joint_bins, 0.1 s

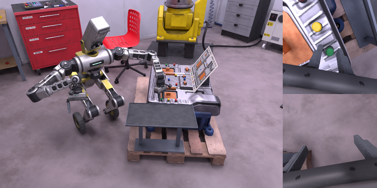R joints 63 64 -52 135 63 -109 89, 388 -283 613, 39 -23 -89, -50 -87 0, 110. L joints 58 70 -68 99 74 -77 39, 446 383 467, 14 2 -99, 17 -98 0, 34. Torso joints 14. Base. Camera 1522 -571 1505, -67 47 -57, 58 82 -1

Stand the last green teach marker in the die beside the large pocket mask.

128 128 128 128 128 128 128 255 129 129 129 129 129 126 128 78 128 128 128 128
